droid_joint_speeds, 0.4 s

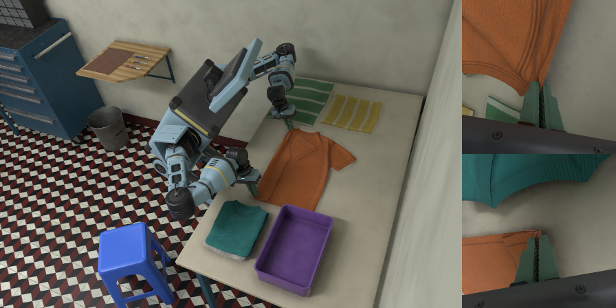R joints 139 61 -96 140 -102 88 -10, 429 -248 812, 31 -6 -95, -95 1 -31, 3. L joints 139 54 -97 139 -101 85 -5, 432 200 812, 31 0 -95, -95 1 -31, 3. Torso joints 244. Base. Camera 952 -1165 2118, -39 59 -70, 89 43 -13

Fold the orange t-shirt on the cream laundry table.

[-0.03, 0.02, -0.01, 0.03, -0.01, 0.00, 0.02, 1.00, -0.03, 0.00, -0.01, 0.02, 0.00, -0.01, 0.02, 0.95, 0.000, 0.000, 0.000, 0.000]
